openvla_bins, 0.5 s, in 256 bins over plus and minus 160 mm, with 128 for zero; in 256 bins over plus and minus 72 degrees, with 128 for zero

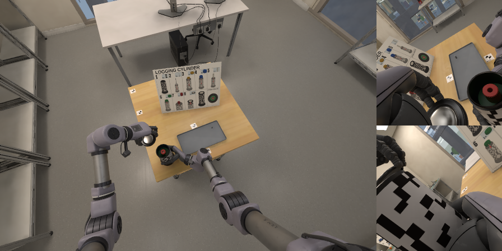R -151 175 832, -95 29 -8, -30 -87 40, 59, tips 15 7 124, 24 84 125, 5 78 125, -14 83 122, -40 102 103. L -200 68 732, 0 41 91, -78 57 -26, 67, tips 15 -5 125, 24 -87 126, 5 -88 124, -12 -43 56, -28 -40 51. Base. Head -11 66. Camera 1802, 0 -41 -91

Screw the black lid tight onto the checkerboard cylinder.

128 128 128 128 128 128 85 130 162 120 126 110 126 128 121 126 129 122 127 128 127 129 128 128 128 128 128 128 138 128 128 128 128 128 128 128 128 128 128 128 128 128 128 128 128 128 128 128 128
